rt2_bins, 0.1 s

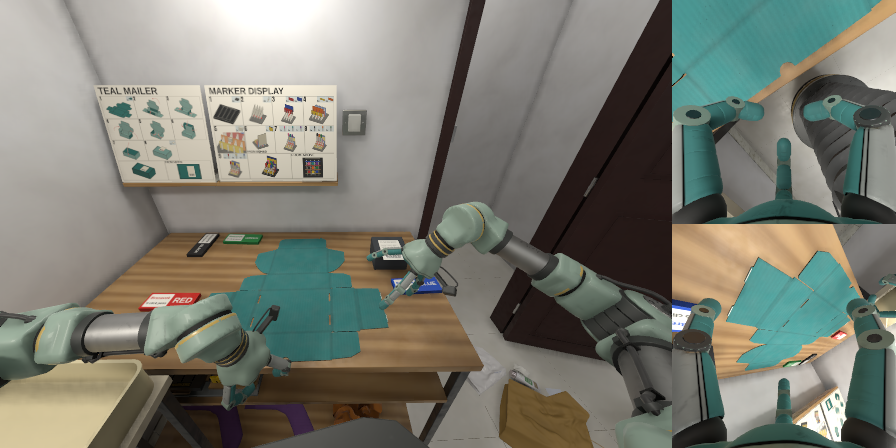R 496 -241 135, 20 55 -81, 1 83 56, 142, tips 0 -82 147, 71 41 147, -71 41 147. L 393 80 40, 17 -17 -97, -26 -96 12, 48, tips 0 32 133, 28 -16 133, -28 -16 133. Base. Head -12 30. Camera 114 -20 559, 84 -18 -51, -21 -98 0

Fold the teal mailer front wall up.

0 129 132 129 128 127 130 0 128 128 128 128 128 128 128 128 128 128 128 128 128 128 128 168 128 128 128 128 128 128 128 128 128 128 128 128 128 128
